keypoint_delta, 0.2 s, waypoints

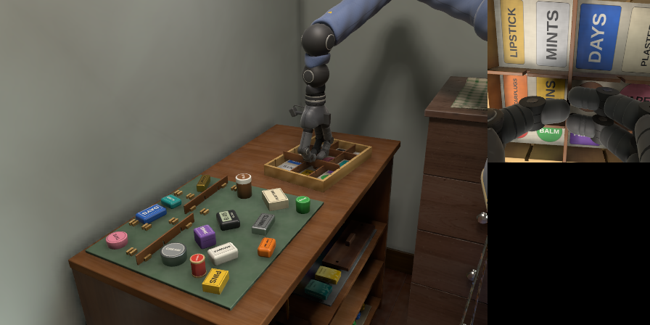R 183 551 1244, -2 100 -1, 65 2 76, 0, tips 0 -10 159, 15 9 161, -15 9 161. Camera 597, -3 40 91, 100 7 0

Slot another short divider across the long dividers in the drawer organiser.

R501506500t500509494i500492496m500492496
